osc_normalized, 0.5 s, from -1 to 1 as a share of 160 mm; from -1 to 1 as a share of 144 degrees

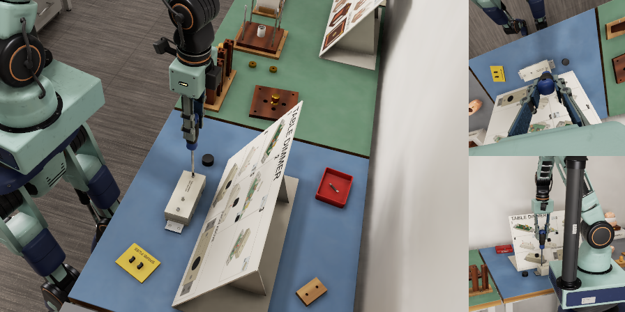R 369 137 1068, 0 0 -100, -12 99 0, 31. Base. Camera 710 -442 1750, -25 61 -76, 89 46 7

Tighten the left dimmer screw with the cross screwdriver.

[0.003, -0.004, 0.048, -0.001, 0.000, 0.179, 1.00, 0.000, 0.000, 0.000]
